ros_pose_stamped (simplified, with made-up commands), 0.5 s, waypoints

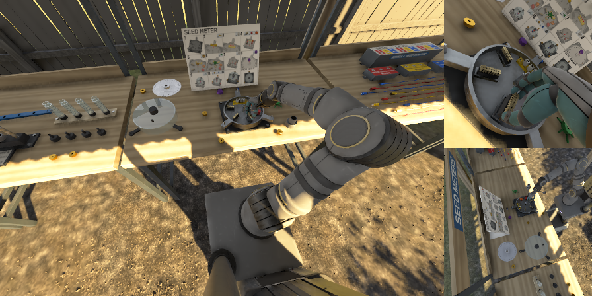R 489 -78 67, -7 8 -99, 99 15 -6, 32, tips 12 16 105, 20 60 105, 5 61 105. Base. Head -10 58. Camera 7 147 586, 52 -9 -85, -17 -98 0
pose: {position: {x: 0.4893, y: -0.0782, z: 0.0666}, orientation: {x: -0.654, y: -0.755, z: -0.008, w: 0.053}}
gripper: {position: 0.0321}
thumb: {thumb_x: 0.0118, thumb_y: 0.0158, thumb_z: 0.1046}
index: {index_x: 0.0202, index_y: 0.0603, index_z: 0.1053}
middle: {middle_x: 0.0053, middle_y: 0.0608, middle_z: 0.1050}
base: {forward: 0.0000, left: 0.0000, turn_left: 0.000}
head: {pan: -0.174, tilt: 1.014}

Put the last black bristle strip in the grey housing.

pose: {position: {x: 0.4916, y: -0.0794, z: 0.0589}, orientation: {x: -0.654, y: -0.753, z: -0.001, w: 0.077}}
gripper: {position: 0.0174}
thumb: {thumb_x: 0.0131, thumb_y: 0.0288, thumb_z: 0.1025}
index: {index_x: 0.0191, index_y: 0.0547, index_z: 0.1039}
middle: {middle_x: 0.0051, middle_y: 0.0549, middle_z: 0.1031}
base: {forward: 0.0001, left: 0.0001, turn_left: 0.000}
